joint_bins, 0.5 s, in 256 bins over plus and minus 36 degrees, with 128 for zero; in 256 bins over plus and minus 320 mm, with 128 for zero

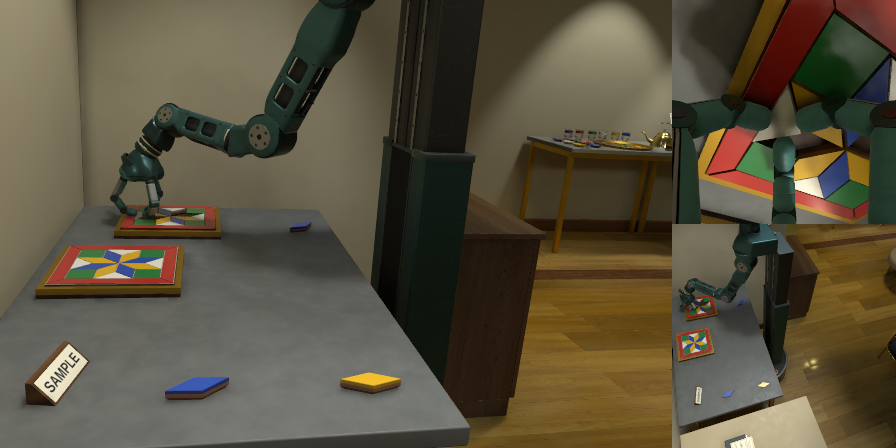R joints 42 20 78 25 -67 138, 458 -285 20, 0 0 -100, -100 8 0, 22, tips 0 -20 136, 17 10 135, -16 9 135. Torso joints 722. Base. Camera 420 1167 419, -28 -92 -27, -96 27 7

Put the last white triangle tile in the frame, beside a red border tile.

128 128 128 128 128 128 44 128 124 130 130 130 129 126 130 129 128 128 128 128
